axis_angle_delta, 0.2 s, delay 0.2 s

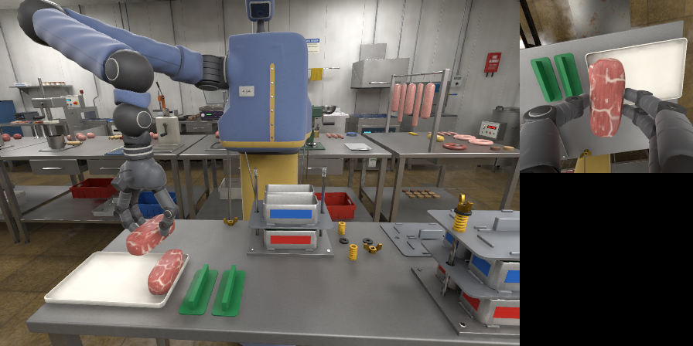R 734 -193 162, 0 -1 -100, -14 -99 1, 50, tips 0 -36 176, 15 36 178, -15 36 178. Base. Camera 1257 167 485, -94 -15 -31, -15 99 -2

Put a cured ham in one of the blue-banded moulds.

position: -1.1 8.3 2.8; rotation: 0.00 0.00 -1.00 17.6; gripper: 3.5; thumb: 0.0 2.1 -0.6; index: 0.0 -1.8 -0.4; middle: 0.0 -1.7 -0.4
base: 0.0 0.0 0.0
